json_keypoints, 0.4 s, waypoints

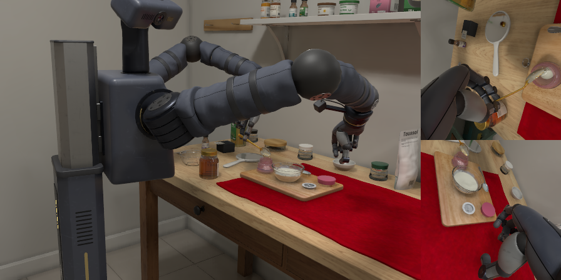R 573 -224 907, 0 0 -100, 47 88 0, 34, tips 16 13 110, 15 81 110, 6 44 74, -10 40 66, -22 39 60. L 470 137 904, -40 -13 -91, -32 -91 27, 0, tips 16 -38 124, 23 -49 123, 5 -49 122, -10 -40 66, -21 -39 60. Base. Camera -241 -1083 1230, 42 88 -23, 91 -43 2
{"right": {"points": [573.3, -224.0, 1026.9, 560.1, -247.9, 907.0, 585.4, -200.2, 906.8], "thumb": [15.5, 13.1, 110.2], "index": [15.4, 80.5, 110.5], "middle": [6.0, 43.6, 74.4], "ring": [-9.8, 40.0, 66.3], "little": [-21.5, 38.9, 59.6]}, "left": {"points": [518.7, 152.7, 1013.2, 467.2, 128.1, 907.2, 473.6, 146.2, 901.8], "thumb": [16.4, -37.8, 123.9], "index": [23.5, -49.3, 122.7], "middle": [4.9, -49.2, 121.6], "ring": [-9.6, -40.3, 65.8], "little": [-20.9, -38.7, 59.9]}, "base": [0.0, 0.0, 0.000]}

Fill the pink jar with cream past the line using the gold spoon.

{"right": {"points": [573.3, -223.2, 1027.3, 560.2, -247.2, 907.4, 585.3, -199.8, 907.2], "thumb": [15.5, 13.0, 110.2], "index": [15.2, 80.6, 110.3], "middle": [6.0, 43.9, 74.7], "ring": [-10.3, 40.4, 66.1], "little": [-21.3, 38.9, 59.7]}, "left": {"points": [492.4, 192.7, 979.2, 462.2, 102.1, 905.8, 460.2, 116.5, 891.7], "thumb": [17.2, -62.4, 113.1], "index": [19.8, -37.5, 116.6], "middle": [5.1, -41.6, 117.6], "ring": [-9.6, -40.5, 65.2], "little": [-20.7, -38.6, 59.9]}}
